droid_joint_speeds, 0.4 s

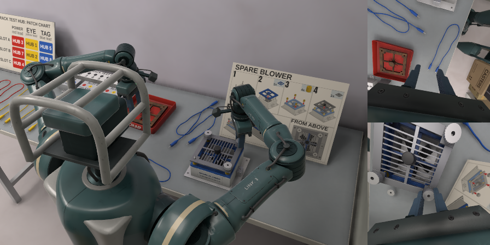R joints 97 17 -97 74 -81 86 -79, 535 -63 107, 0 1 -100, 71 71 1, 25. L joints 128 63 -107 115 -68 98 -27, 379 279 223, 0 0 -100, -98 -22 0, 42. Torso joints 366. Base. Camera -224 -486 968, 56 50 -66, 62 -78 -7

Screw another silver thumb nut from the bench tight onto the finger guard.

[0.04, -0.01, -0.07, 0.00, 0.05, -0.04, 1.96, 0.83, 0.00, 0.00, 0.00, 0.00, 0.00, 0.00, 0.00, 0.62, 0.002, 0.000, 0.000, 0.000]
